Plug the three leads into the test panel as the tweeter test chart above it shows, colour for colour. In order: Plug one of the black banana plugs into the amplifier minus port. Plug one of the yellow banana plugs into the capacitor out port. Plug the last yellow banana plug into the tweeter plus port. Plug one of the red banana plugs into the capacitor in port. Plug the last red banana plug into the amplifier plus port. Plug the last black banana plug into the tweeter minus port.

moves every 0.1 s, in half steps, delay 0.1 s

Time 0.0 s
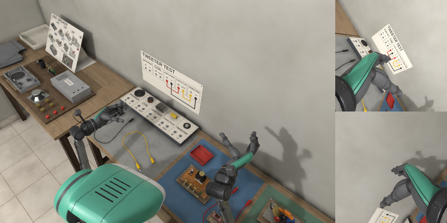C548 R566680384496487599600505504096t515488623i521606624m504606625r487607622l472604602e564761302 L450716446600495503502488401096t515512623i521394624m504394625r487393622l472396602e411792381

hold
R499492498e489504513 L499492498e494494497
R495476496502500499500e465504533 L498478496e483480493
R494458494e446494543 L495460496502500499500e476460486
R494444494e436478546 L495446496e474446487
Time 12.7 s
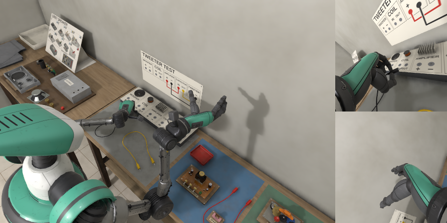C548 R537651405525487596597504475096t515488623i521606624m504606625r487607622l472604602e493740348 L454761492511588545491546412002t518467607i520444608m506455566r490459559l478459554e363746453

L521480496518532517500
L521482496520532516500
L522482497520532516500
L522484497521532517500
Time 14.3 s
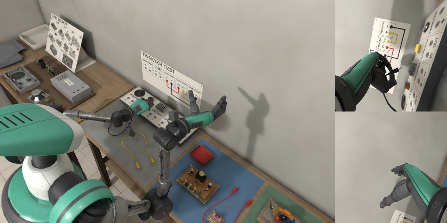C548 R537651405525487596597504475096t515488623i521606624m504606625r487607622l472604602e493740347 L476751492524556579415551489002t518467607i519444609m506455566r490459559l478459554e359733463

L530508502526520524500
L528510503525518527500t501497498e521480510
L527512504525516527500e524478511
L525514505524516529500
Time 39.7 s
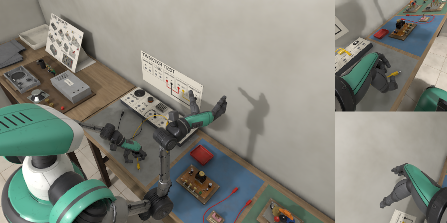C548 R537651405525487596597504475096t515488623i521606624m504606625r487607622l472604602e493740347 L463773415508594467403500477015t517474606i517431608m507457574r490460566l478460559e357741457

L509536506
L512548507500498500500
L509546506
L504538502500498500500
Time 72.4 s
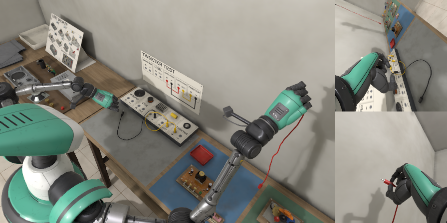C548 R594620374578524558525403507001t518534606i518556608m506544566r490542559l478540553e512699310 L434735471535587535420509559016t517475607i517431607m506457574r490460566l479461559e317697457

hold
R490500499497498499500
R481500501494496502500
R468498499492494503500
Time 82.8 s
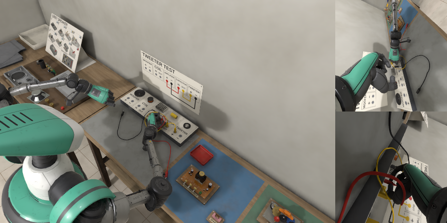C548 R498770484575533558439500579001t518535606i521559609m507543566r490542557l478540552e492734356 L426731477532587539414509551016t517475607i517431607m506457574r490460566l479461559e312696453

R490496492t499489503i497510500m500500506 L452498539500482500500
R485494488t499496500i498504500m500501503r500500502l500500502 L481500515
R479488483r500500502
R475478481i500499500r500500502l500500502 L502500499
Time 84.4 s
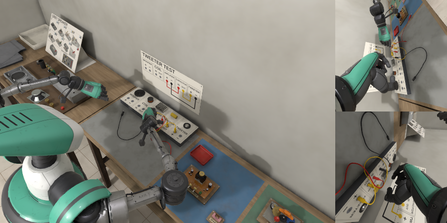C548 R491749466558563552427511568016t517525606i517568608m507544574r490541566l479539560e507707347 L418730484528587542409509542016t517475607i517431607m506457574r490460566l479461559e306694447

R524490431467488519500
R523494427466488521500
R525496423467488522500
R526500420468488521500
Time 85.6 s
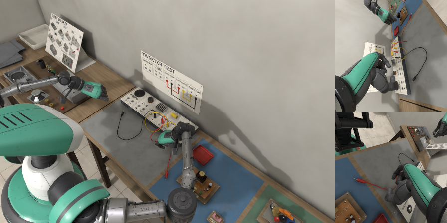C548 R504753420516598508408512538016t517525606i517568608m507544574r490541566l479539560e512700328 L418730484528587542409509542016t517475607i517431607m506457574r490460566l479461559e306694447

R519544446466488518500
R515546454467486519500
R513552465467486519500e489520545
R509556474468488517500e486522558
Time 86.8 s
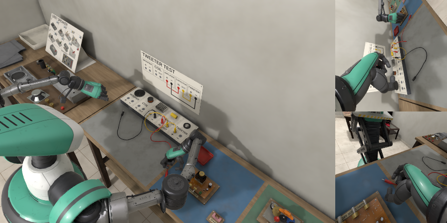C548 R508773404494594466402500518016t517525606i517568608m507544574r490541566l479539560e508710345 L418730484528587542409509542016t517475607i517431607m506457574r490460566l479461559e306694447

R488516503
R474532505
R470540506500498500500
R474538505
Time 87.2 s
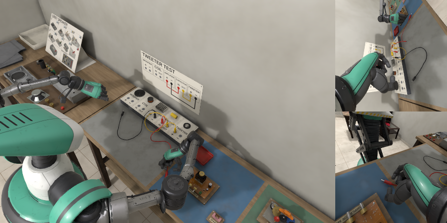C548 R505777405494594466402500518016t517525606i517568608m507544574r490541566l479539560e507711345 L418730484528587542409509542016t517475607i517431607m506457574r490460566l479461559e306694447

R483532504
R491528501
R496524501
R497522499
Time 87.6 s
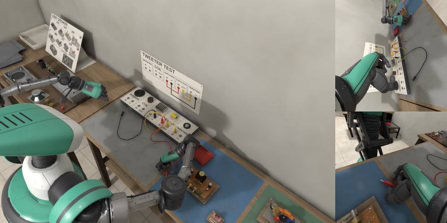C548 R502784405494594466401500517016t517525606i517568608m507544574r490541566l479539560e506715346 L418730484528587542409509542016t517475607i517431607m506457574r490460566l479461559e306694447

R500512500
R500504500
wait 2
R500502500t500505500i500495500
R500504500
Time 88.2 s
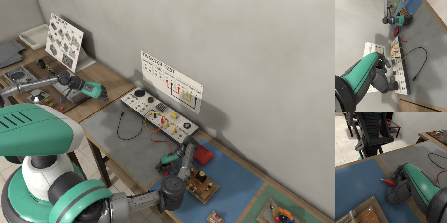C548 R502786405494594466401500517016t517525606i517568608m507544574r490541566l479539560e505716347 L418730484528587542409509542016t517475607i517431607m506457574r490460566l479461559e306694447

Ri500495500
Ri501495500
Rt500502500i501495500
Rt500502500i501495500
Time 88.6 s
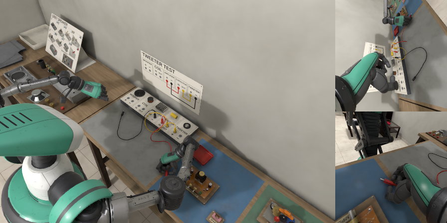C548 R502786406494594466402500517010t518529606i518564608m507544574r490541566l479539560e505716347 L418730484528587542409509542016t517475607i517431607m506457574r490460566l479461559e306694447

Rt499503500i500495500
Rt499504500i500495500
Rt499504500i500495500
R501502497t500501500i500499500
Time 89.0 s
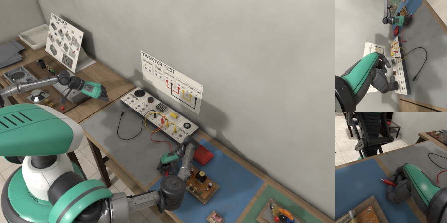C548 R502786406494594466401500517005t518531606i518558608m507544574r490541566l479539560e505716347 L418730484528587542409509542016t517475607i517431607m506457574r490460566l479461559e306694447

R502496499t500503499i501497498m500500499r500500499l500500499
R502488499t500505497i501495496m500500497r500500497l500500497
R500478500
R500472500502500499500t500502498i500497498m500500497r500500497e509480492
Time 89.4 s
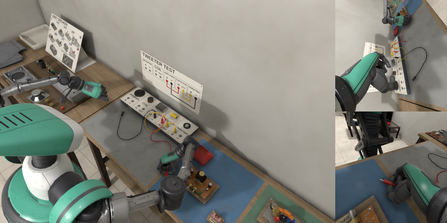C548 R502785406494594466401500517002t518533606i519557608m507544573r490541565l479539558e505716347 L418731484528587542409509542016t517475607i517431607m506457574r490460566l479461559e306694447

R498460501508504494500t500500499i500498499m500500497r500500497l501501498
R498448504515508490500m500500497l501501498
R494432513523512484500m500500497r500500497l500501498
R491424526527514479500m500500497r500501498l500500498
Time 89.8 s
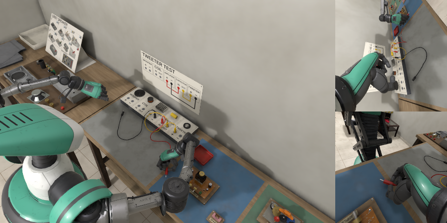C548 R502778406497596471402503520003t518533606i519557607m507544569r490541561l479540555e509711341 L418730484528587541410509542016t517475607i517431607m506457574r490460566l479461559e306694447

R484422542529516478500t500502500i500497499l500500498e514456459
R481428554530518480500
R480438567530518480500
R476446576532516479500t501503499i501496499
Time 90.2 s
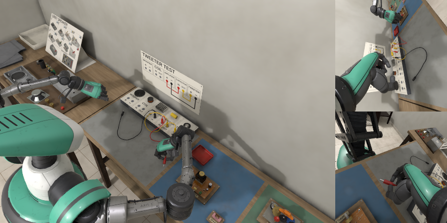C548 R500763414509599490406512532002t518533606i518557608m507544566r490542559l479540553e512703333 L418730484528587542409509542016t517475607i517431607m506457574r490460566l479461559e306694447

R473452585530516477500t500502499m500500499
R472458591530516477500t500503498i501496498r499501499l500501500e494476531
R472466598530516477500t500504498i501496498m500500498l500501499e490476543
R471472604532516479500i501495497m500501498r500501498e487480552
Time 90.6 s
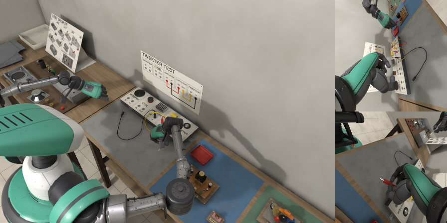C548 R495753432524597509413518546002t518533607i519556608m507544566r490542559l479540553e511699337 L418730484527587542409509542016t517475607i517431607m506457574r490460566l479461559e306694447

R470480607532516479500t500505497i501494496l500501499e483484557
R471486608532516476500t500506497m500501499r500501498
R472492610532516476500i501493496m500500499l500500499
R471498608532516476500
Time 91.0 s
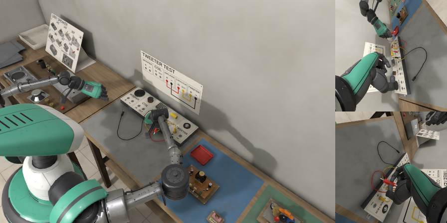C548 R490748454541588525422519559002t518534606i519556608m507545564r490543557l478542552e508695348 L418730484527587542409509542016t517475607i517431607m506457574r490460566l479461559e306694447

R473504607532516479500
R475508603532516476500
R480516595532518476500
R481520590532518476500
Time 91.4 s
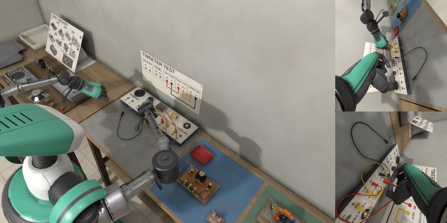C548 R485747476556574537432516571002t518534606i519556608m507545563r490543556l478542551e499696363 L418730484527587542409509542016t517475607i517431607m506457574r490460566l479461559e306694447

R485526582532516476500
R488528573532516476500e440548554
R495534561532516476500e441560542
R497534550532516476500e440578533
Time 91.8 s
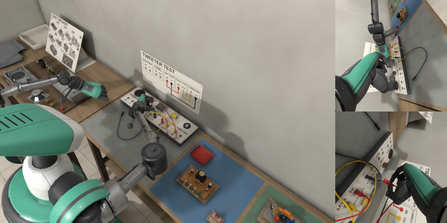C548 R482751493571555543443510582002t518534606i519556608m507545563r490543556l478542551e488703375 L418730484527587542409509542016t517475607i517431607m506457574r490460566l479461559e306694447

R501536533527514479500e447584518
R503530519521512484500e458570509
R504518507512508489500
hold
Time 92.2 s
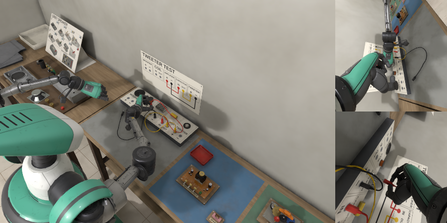C548 R482756501581539544451502587002t518534606i519556608m507545563r490543556l478542551e478717380 L418730484527587542409509542016t517475607i517431607m506457574r490460566l479461559e306694447

Rt500505498i501494497
Rt499502499i500496498
Ri500497498m500500501r500499501l501500501
Rm500500502
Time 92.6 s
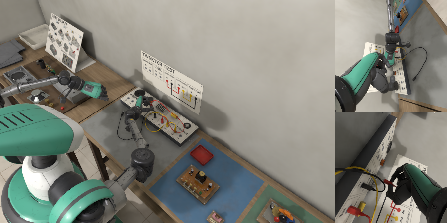C548 R482757501583535544453500588002t518534607i519556608m507545563r490543556l478542551e477719380 L418730484528587542409509542016t517475607i517431607m506457574r490460566l479461559e306694447

Rr500499502l501499502
R502500499m500499502
R500506500
R496520501501500497500e486524500
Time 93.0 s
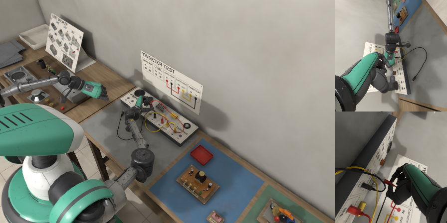C548 R482757501583535544453500588002t518534606i518556608m507545565r490542558l479541553e477719380 L418730484528587542409509542016t517475607i517431607m506457574r490460566l479461559e306694447

R492530503499500496500e478532500
R491532501499500496500e479526502
R494524502t500503498i501495498e485514503
R497520499499500498500e488508501
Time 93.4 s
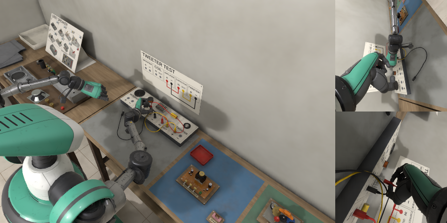C548 R481762502584533544454501589001t518534606i518557608m507544566r490542558l479540553e473724380 L418731484528587542409509542016t517475607i517431607m506457574r490460566l479461559e306694447

R500516500
R500512500
R500512500
R502510499
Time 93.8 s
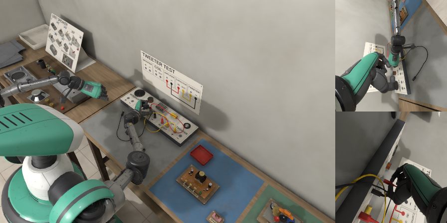C548 R481765502584532543454502589001t518534606i519557609m507544566r490542558l479540553e471725381 L418730484528587542409509542016t517475607i517431607m506457574r490460566l479461559e306694447

R499508498t500504498i501494497
R495506496m500501499r500500499l500501499
R495504496t501505498i501493497m500501498r500501498
Rt501506497i501492496
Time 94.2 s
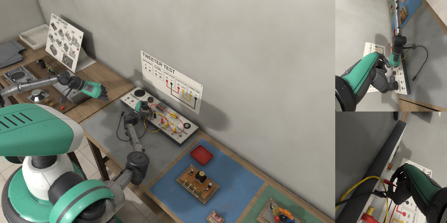C548 R481767502584532543454502589001t517534606i518556609m507544565r490542558l479541553e471726381 L418730484528587542409509542016t517475607i517431607m506457574r490460566l479461559e306694447

R499502498t501507497i502491495l500501499
Rm500500499
Rr500500499
hold
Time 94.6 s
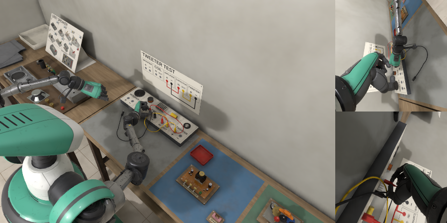C548 R480767501584532543454502589001t517534606i518556609m507545564r490543557l478542552e471726380 L418730484528587542409509542016t517475607i517431607m506457574r490460566l479461559e306694447

hold
hold
hold
hold
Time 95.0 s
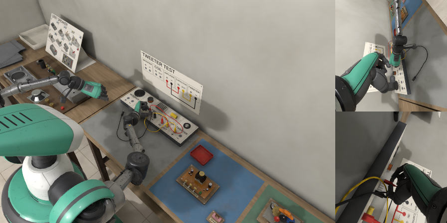C548 R480767501584532543454502589001t517534606i519556609m507545563r490543556l478542551e471726380 L418730484528587542409509542016t517475607i517431607m506457574r490460566l479461559e306694447

hold
hold
hold
hold
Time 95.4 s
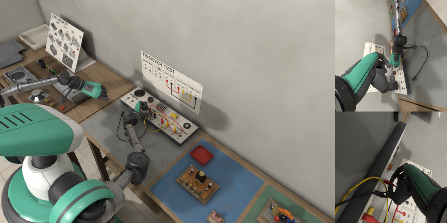C548 R480767501584532543454502589001t517534606i519556609m507545563r490543556l478542551e471726380 L418730484528587542409509542016t517475607i517431607m506457574r490460566l479461559e306694447

hold
hold
hold
hold
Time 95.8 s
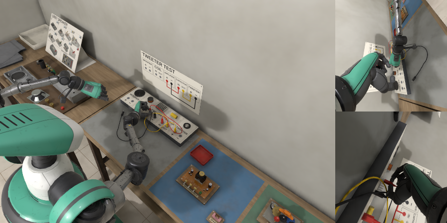C548 R480767501584532543454502589001t517534606i519556609m507545563r490543556l478542551e471726380 L418730484528587542409509542016t517475607i517431607m506457574r490460566l479461559e306694447

hold
hold
hold
hold
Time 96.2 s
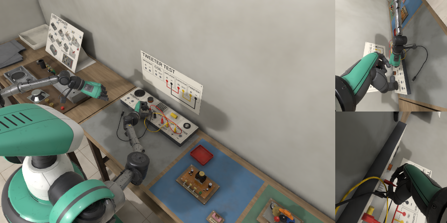C548 R480767501584532543454502589001t517534606i519556609m507545563r490543556l478542551e471726380 L418730484528587542409509542016t517475607i517431607m506457574r490460566l479461559e306694447

hold
hold
hold
Rt502510495i502488493
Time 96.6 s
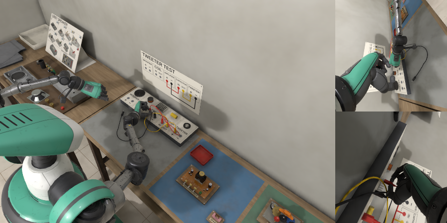C548 R480767501584532543454502589001t517534606i519556609m507545563r490543556l478542551e471726380 L418730484528587542409509542016t517475607i517431607m506457574r490460566l479461559e306694447

R499502498501498502500t503519489i504481487m500500501r500500501l501499501
R498506497t504527481i506474478
R498510497503500501500
R499512498t505527481m500500499r500500499l500500499
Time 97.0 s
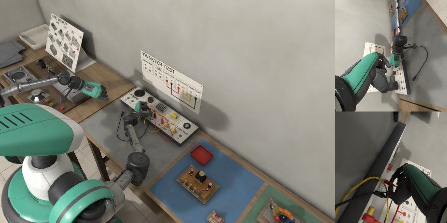C548 R480768501584532544453501588001t517535606i518556609m507545564r490543557l479541552e471727380 L418730484528587542409509542016t517475607i517431607m506457574r490460566l479461559e306694447

R499516498501500502500i507473477
R499518498
R499518498501500502500
R499522498
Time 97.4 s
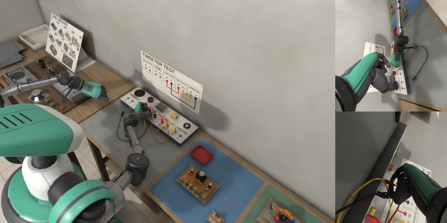C548 R480769501584532544453500588000t516536606i518557610m507545563r490543556l478541551e470728380 L418730484528587542409509542016t517475607i517431607m506457574r490460566l479461559e306694447

R500524500t506527481i507472476
hold
hold
hold
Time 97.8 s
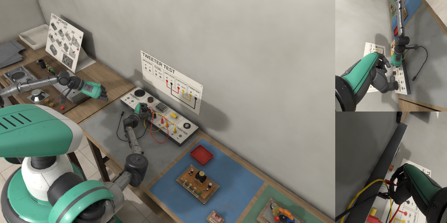C548 R480770501584531545453499588000t514537606i518557610m507545563r490543556l478541551e469728380 L417730483528587542409509542016t517475607i517431607m506457574r490460566l479461559e306694447

R500512500
hold
R500510500
R500506500
R500500500
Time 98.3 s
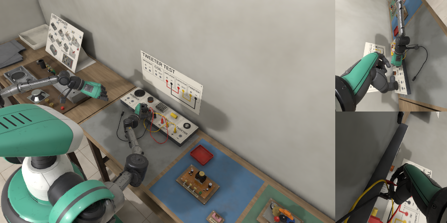C548 R480771501584532544453499588000t514537606i518557611m507545563r490543556l478541551e469729380 L418730484528587542409509542016t517475607i517431607m506457574r490460566l479461559e306694447

R501498502
R501496502
hold
Rt506525482i507472476l500501500
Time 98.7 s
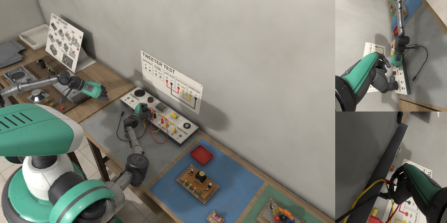C548 R480770501584532544453499588000t515537606i518557611m507545563r490543556l478541551e470728380 L418730484528587542409509542016t517475607i517431607m506457574r490460566l479461559e306694447

Rt505521486i506475481m500501499r499501499l500501499
Rt504519489i505478484
Rt504520488i505477483
Rt503513492i503485488m500499502r500499502l500499501
Rt502501498i501500495m499499506r500499504l501498505
Rt501491501i499511497m499499508r500498509l501497506 L500500500
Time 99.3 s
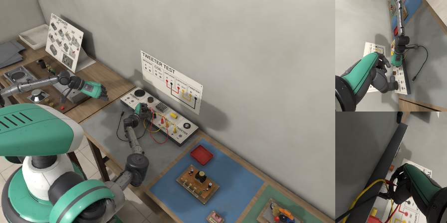C548 R480770501584532544453499588000t516536606i519557610m507545563r490543556l478542551e470728380 L418730484528587542409509542016t517475607i517431607m506457574r490460566l479461559e306694447

R499500498t501489502i499512498r500498505l501498507
Rt501487502i498512499m500500506r500499503
Rt501491500i499504500m500499505r500500502l501500503
Rt500494499r500500502
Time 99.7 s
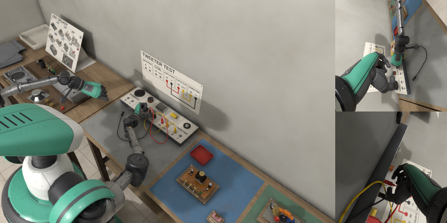C548 R480770501584532544453499588017t517525607i518569607m506544572r490541563l478539558e470728380 L418730484528587542409509542016t517475607i517431607m506457574r490460566l479461559e306694447

Rr500500502 L503498501
R499500498t500499499r500500502l500500501 L517484511498492497500
R496500498 L533470524496482493500
R489498495t500501500r500499501 L547462534492472488500
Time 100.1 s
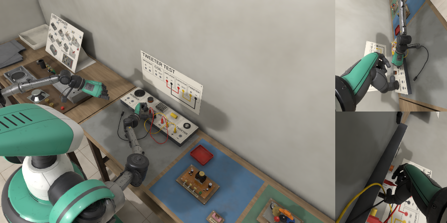C548 R480770501584532544453499588020t517521606i517569607m506543574r490541565l479539559e470728380 L419729485527587542409510540016t517475607i517431607m506457574r490460566l479461559e307694448

R484494491t500502500 L552460538491466487500
R477484487t500503500 L550464536491464487500
R473474484t500503500 L547470534491462487500
R470460484 L542480530493462486500
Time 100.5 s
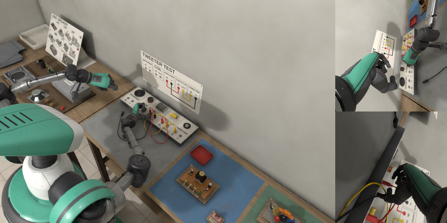C548 R476768499584532545453499588017t517524606i517569607m506543574r490540566l479539560e472729379 L430721493525587542403520515016t517475607i517431607m506457574r490460566l479461559e314696455

R473450484e522480497 L538488528496462486500
R472444487 L533496524498462487500
R479442483498500501500 L529504522500462486500
R498436465495498511500 L523512521502462484500
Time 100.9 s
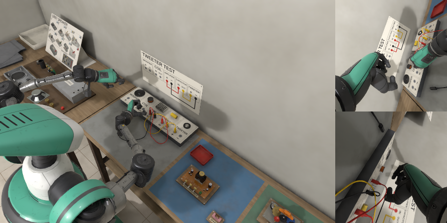C548 R470758496583532545453499588016t517525606i517569607m506543574r490540566l479539560e476725378 L437719499521587545405530488016t517475607i517431607m506457574r490460566l479461559e321697460

R520428443492496520500 L521516517502462484500
R540436423488494522500 L519522514503462483500
R545450410489496519500e586472423 L517526511506462484500
R548466403491496516500e579476416 L513530508508464483500e528516513
